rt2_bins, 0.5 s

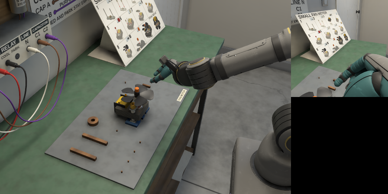R 451 -98 1060, 72 -5 -69, -5 -100 2, 12, tips 13 22 104, 13 57 105, 5 37 62. Base. Camera 296 652 1608, 18 -75 -63, -96 -26 3

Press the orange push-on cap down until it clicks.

0 115 129 140 128 128 128 216 128 128 128 128 128 128 128 128 128 128 128 128
